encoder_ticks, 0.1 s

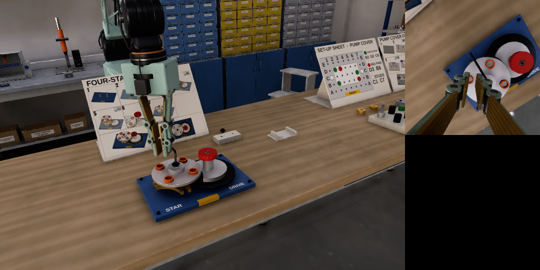R joints 2 37 108 0 35 39, 770 -27 130, 2 0 -100, 67 74 2, 16. Torso joints 100. Camera 1469 -189 494, -84 34 -43, 41 91 -6
2073,2464,3274,2053,2442,2496,16,100

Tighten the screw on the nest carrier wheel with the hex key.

2032,2469,3263,2050,2460,2539,16,100
